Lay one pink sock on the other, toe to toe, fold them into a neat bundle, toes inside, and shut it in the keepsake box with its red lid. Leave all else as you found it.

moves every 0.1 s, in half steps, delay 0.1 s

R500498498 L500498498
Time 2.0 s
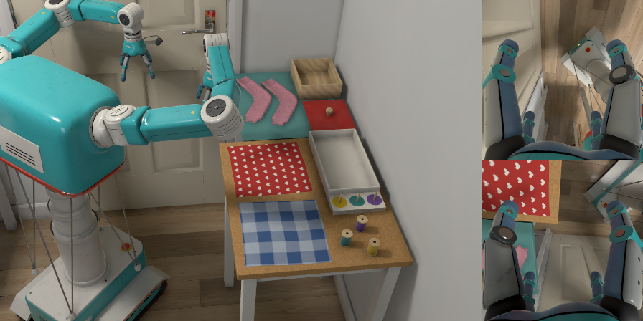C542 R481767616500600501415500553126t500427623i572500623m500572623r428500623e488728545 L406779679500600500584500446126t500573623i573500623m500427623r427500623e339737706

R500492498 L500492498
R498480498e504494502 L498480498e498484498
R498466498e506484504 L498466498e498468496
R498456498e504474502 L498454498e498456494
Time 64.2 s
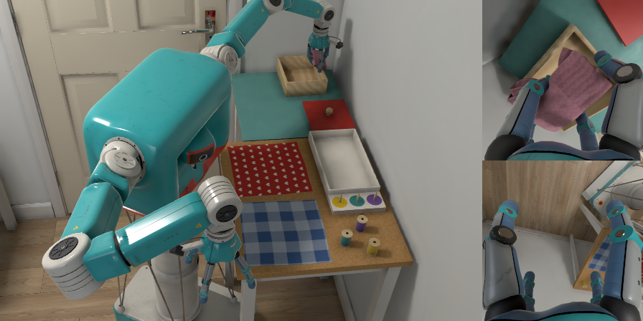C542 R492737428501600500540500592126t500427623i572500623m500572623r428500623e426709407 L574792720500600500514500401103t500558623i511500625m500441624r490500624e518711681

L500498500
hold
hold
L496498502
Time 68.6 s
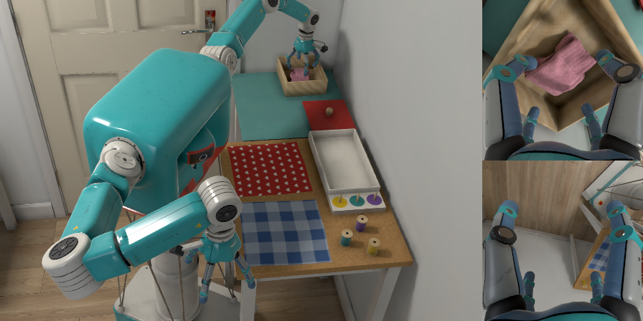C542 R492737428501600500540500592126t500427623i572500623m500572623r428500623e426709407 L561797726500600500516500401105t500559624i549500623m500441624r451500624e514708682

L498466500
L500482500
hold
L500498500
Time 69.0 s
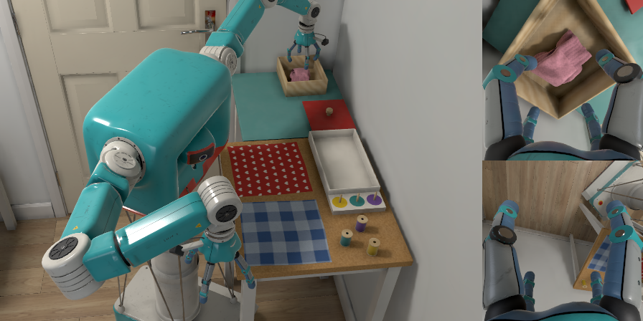C542 R492737428501600500540500592126t500427623i572500623m500572623r428500623e426709407 L561793726500600500516500401105t500559624i549500623m500441624r451500624e513705682

hold
L502498494t500490500i495500500m500505500r505500500
L508498475500504500500t500484500i488500500m500511500r511500500
L518498454500510500500r511500500
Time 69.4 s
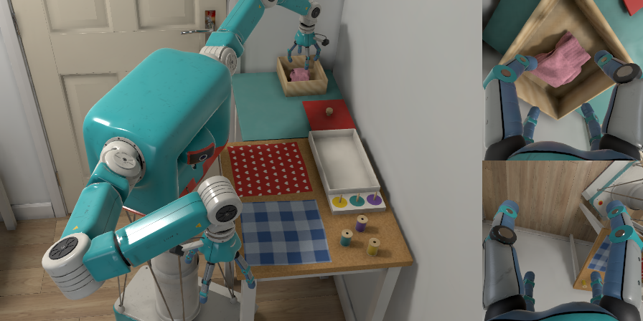C542 R492737428501600500540500592126t500427623i572500623m500572623r428500623e426709407 L562793723500600500515500401093t500551624i545500623m500445624r455500624e513704682

L527498434500512500500t500491500i488500500m500511500r512500500
L532496419500514500500t500495500i493500500m500511500r510500500
L535496411500516500500t500496500i494500500m500511500r506500500
L537498411500518500500t500490500i495500500m500512500r505500500
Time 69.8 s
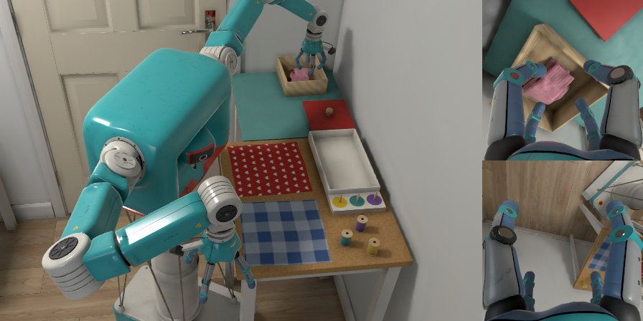C542 R492737428501600500540500592126t500427623i572500623m500572623r428500623e426709407 L569792706500600500504500400071t500542624i535500624m500458624r467500624e512700681

L537500411498518500500t500489500m500512500
L537502409498516500500t500494498i490500497m500508498r510500497
L535510411500516500500t500498500i499500500m500502500r501500500
L533518413500516500500t500498500m500502500r499500500
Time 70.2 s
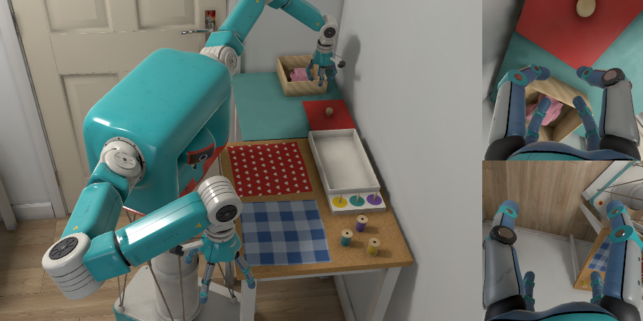C542 R492737428501600500540500592126t500427623i572500623m500572623r428500623e426709407 L576793689500600500493500400051t500533623i528500622m500468623r472500623e514701680

L532524421500516500500
L528526429500514500500
L520522448498510500500
L511512467498506500500
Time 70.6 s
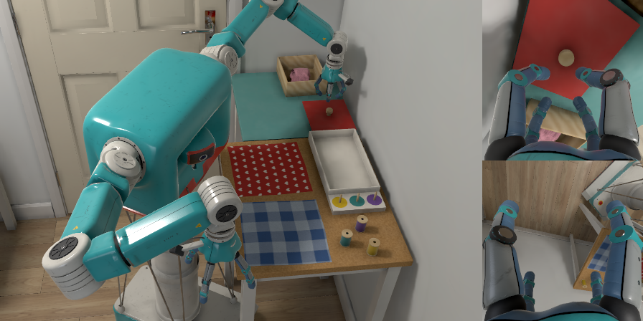C542 R492737428501600500540500592126t500427623i572500623m500572623r428500623e426709407 L583799671500600500481500402049t500531623i531500623m500469623r470500623e520710680

L505504486
hold
hold
hold
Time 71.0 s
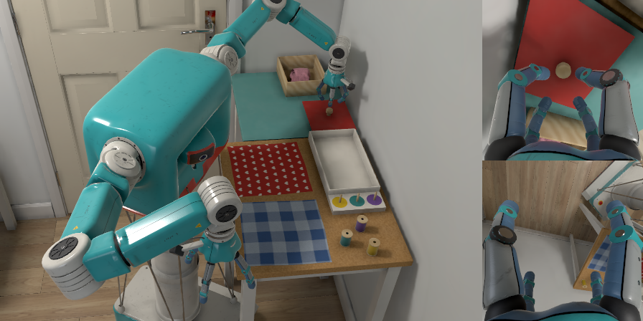C542 R492737428501600500540500592126t500427623i572500623m500572623r428500623e426709407 L584800669500600500480500402048t500531623i531500623m500469623r470500623e521711680

hold
L498498502
hold
L498498502
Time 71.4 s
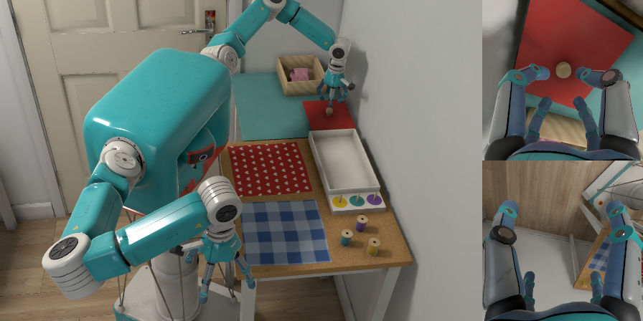C542 R492737428501600500540500592126t500427623i572500623m500572623r428500623e426709407 L584800670500600500480500402048t500531623i531500623m500469623r470500623e521711680

hold
hold
L500518500
L500538500e516516495
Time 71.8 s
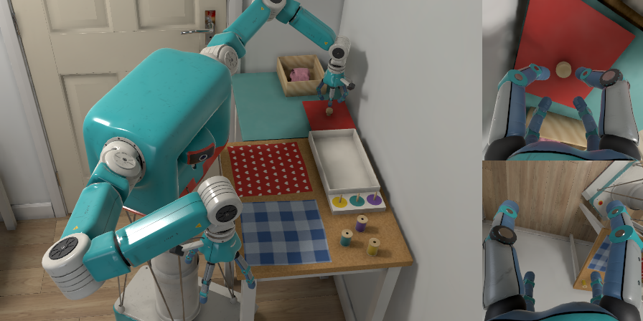C542 R492737428501600500540500592126t500427623i572500623m500572623r428500623e426709407 L584801670500600500480500402048t500531623i531500623m500469623r470500623e521712680

L500550500e516522495
L502548498
L496544500
L498530502
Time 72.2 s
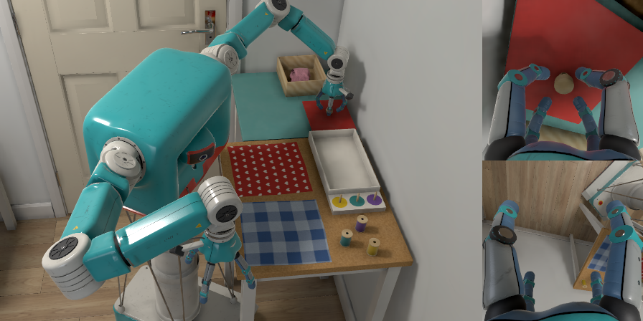C542 R492737428501600500540500592126t500427623i572500623m500572623r428500623e426709407 L584812670500600500480499402048t500531623i531500623m500469623r470500623e524718679

L498516500
hold
L500498500
hold
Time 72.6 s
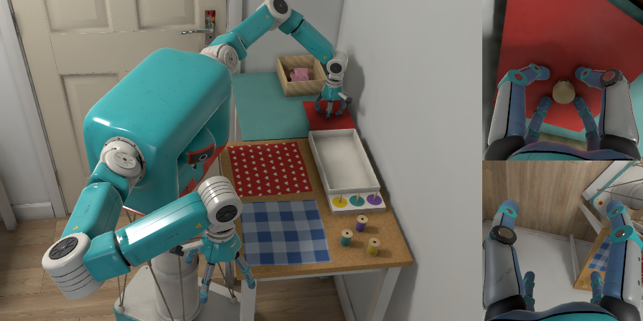C542 R492737428501600500540500592126t500427623i572500623m500572623r428500623e426709407 L584814670500600500480500402048t500531623i531500623m500469623r470500623e525719679

Lt500495500i495500500m500505500r504500500
Li494500500r505500500
Lt500495500m500505500r505500500
Lt500495500i494500500m500506500r505500500
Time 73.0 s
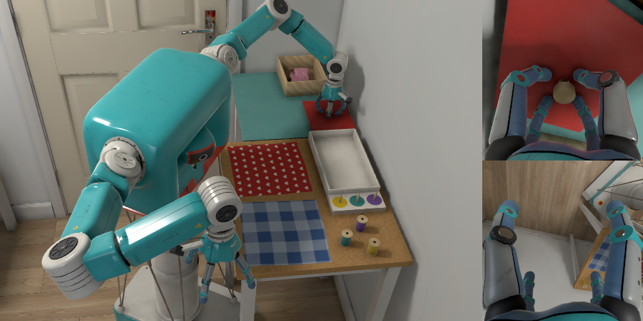C542 R492737428501600500540500592126t500427623i572500623m500572623r428500623e426709407 L584814670500600500480500402041t500526623i527500623m500472623r473500623e525719679

Lt500495500i494500500m500505500r505500500
Lt500495500i494500500m500506500r505500500
Lt500495500i494500500m500506500r505500500
Lt500495500i494500500m500506500r505500500
